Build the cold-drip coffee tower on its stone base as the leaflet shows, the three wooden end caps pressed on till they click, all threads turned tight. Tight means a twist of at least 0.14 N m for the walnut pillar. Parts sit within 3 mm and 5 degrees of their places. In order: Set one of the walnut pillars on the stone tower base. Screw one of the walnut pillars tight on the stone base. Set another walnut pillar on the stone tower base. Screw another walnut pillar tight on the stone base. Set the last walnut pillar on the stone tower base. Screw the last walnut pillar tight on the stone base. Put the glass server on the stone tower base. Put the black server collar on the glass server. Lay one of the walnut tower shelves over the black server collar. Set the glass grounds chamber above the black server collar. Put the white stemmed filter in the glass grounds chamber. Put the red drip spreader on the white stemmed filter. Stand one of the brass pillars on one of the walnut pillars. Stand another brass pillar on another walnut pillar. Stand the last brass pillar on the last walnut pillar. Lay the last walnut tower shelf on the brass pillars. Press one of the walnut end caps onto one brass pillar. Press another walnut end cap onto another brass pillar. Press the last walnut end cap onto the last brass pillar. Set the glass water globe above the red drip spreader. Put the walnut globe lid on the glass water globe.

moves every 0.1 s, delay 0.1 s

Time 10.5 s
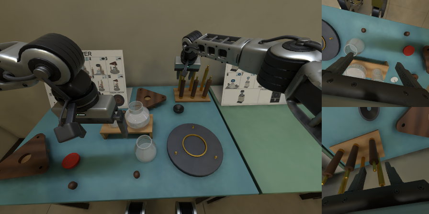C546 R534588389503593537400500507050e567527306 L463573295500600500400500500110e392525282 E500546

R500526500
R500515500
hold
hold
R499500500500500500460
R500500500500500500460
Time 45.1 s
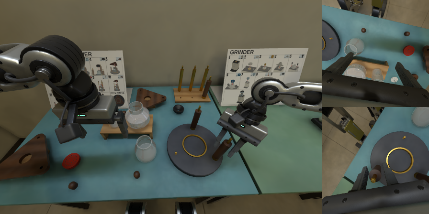C546 R554595293474592472428500569038e625528265 L463574295500600500400500500110e392526282 E500546

R501500500502492499500
R502500500505476497500
R504500501507461496500
R504500501510452496500e487494520
R504500502511447498500e488493517
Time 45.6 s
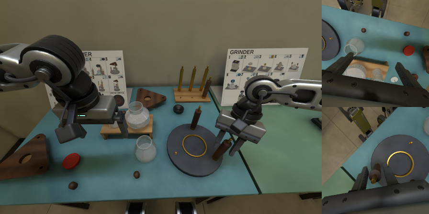C546 R555595293486595472409499542038e622528270 L463574295500600500400500500110e392526282 E500546

R503500503512446500500
R502500503512446502500
R501500503511446504500
R500500503509450506500
R499500502507457507500e508499487
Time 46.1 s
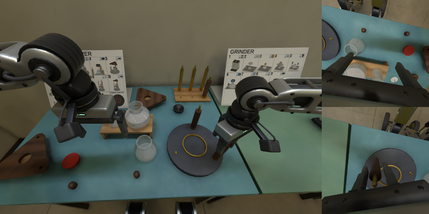C546 R556594294505600492416500446038e620526274 L463573295500600500400500500110e392525282 E500546

R499500501505470505462
R499499501502486502500
R500500500
hold
R500500501500510500500
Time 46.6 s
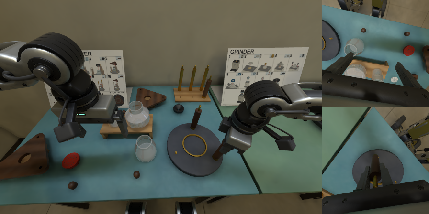C546 R556594295500600500448500414024e622526270 L463573295500600500400500500110e392525282 E500546

R500500501500527500500
R500500501500542500500
R500500501500552500500e500501500
R500500501500556500500
R500500501500558500500
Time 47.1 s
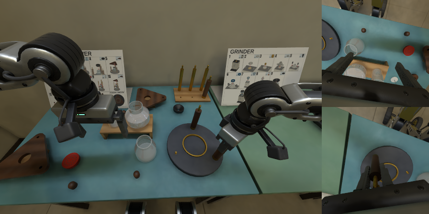C546 R556594295500600500411500455024e622526270 L463573295500600500400500500110e392525282 E500546

R500500501500558500500e500500500
R500500501500558500500
R500500501500558500500
R500500501500557500500
R500500501500557500500e500501501
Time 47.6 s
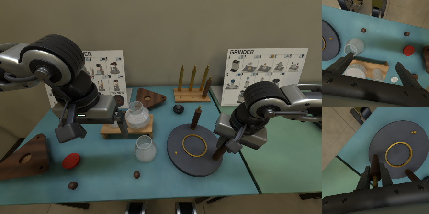C546 R556595295500600500417500556024e623528270 L463574295500600500400500500110e392526282 E500546

R500500501500558500500
R500500501500558500500
R500500501500557500500e500500501
R500500501500557500500
R500500501500557500500
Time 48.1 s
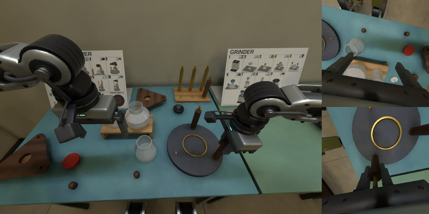C546 R556595295500600500510500600024e623528270 L463574295500600500400500500110e392526282 E500546

R500500500500557500500
R500500500500557500500e500500500
R500500500500557500500
R500500500500557500500
R500500500500558500500
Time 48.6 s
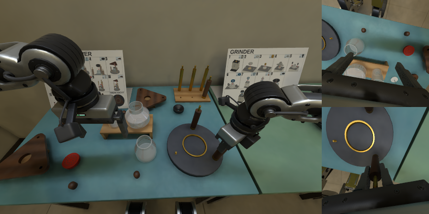C546 R556595295500600500592500540024e623529269 L463573295500600500400500500110e392526282 E500546

R500500500500558500500e500501500
R500500500500557500500
R500500500500557500500
R500500500500557500500e500501500
R500500500500557500500
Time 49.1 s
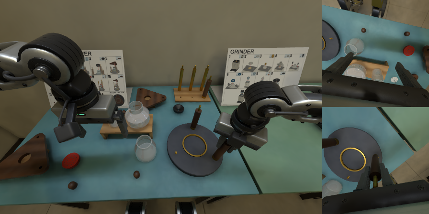C546 R556594295500600500579500439024e623530269 L463573295500600500400500500110e392525282 E500546

R500500501500554500500
R500500501500549500500
R500500500500535500500
R500500500500516500500e501496500
R500500500500504500500
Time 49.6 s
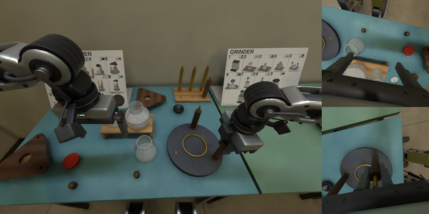C546 R556595295500600500501500400024e623532269 L463574295500600500400500500110e392526282 E500546

hold
hold
R500500501500500500510
hold
R500500500
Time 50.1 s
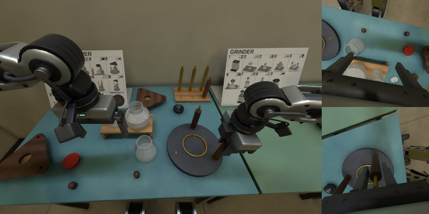C546 R556595295500600500497500400034e623531269 L463574295500600500400500500110e392526282 E500546

hold
R500500499500490500500
R500500500500473500500
R500500500500459500500
R500500500500449500500
R500500500500444500500
